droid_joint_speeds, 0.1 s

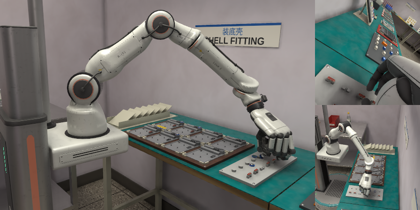R joints 32 44 85 -64 48 82, 607 -461 20, 0 -1 -100, 1 -100 1, 9, tips 25 45 154, 25 88 156, 9 62 106, -14 57 94, -30 55 84. Torso joints 484. Base. Camera -341 -998 456, 58 78 -23, 81 -59 2

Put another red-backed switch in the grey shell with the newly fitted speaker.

[0.01, 0.07, -0.05, -0.01, -0.02, 0.03, 0.98, 0.000, 0.000, 0.000, 0.000, 0.000, 0.000, 0.000, 0.000, 0.000, 0.000, 0.000, 0.000, 0.000, 0.000, 0.000, 0.000, 0.000, 0.000, 0.00]
